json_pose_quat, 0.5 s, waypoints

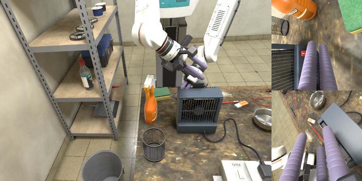R 792 42 993, 0 76 -66, 100 0 0, 38. L 712 -19 807, 54 -57 -61, -81 -17 -56, 9. Camera 1366 -113 1374, -78 -12 -62, -8 99 -9
{"right": {"position": [0.792, 0.042, 0.993], "rotation": [0.293, -0.644, -0.642, -0.294], "gripper": 0.038}, "left": {"position": [0.712, -0.019, 0.807], "rotation": [0.003, 0.624, -0.646, 0.439], "gripper": 0.009}}

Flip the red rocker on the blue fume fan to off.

{"right": {"position": [0.794, 0.042, 0.955]}, "left": {"position": [0.743, -0.020, 0.785], "gripper": 0.000}}
